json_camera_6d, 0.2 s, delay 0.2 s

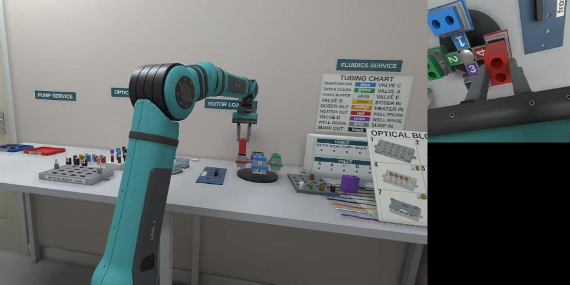R 137 -16 979, -5 98 17, -99 -8 14, 32. Base. Camera 312, 5 -98 -17
{"arm": {"position": [0.137, -0.016, 0.979], "rotation": [-0.155, 0.158, -0.975, -0.987, -0.076, 0.145], "gripper": 0.032}, "base": [0.000, 0.000, 0.000]}

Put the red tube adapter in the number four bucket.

{"arm": {"position": [0.135, -0.001, 0.981], "rotation": [-0.147, 0.158, -0.977, -0.988, -0.076, 0.136], "gripper": 0.027}, "base": [0.000, 0.000, 0.000]}
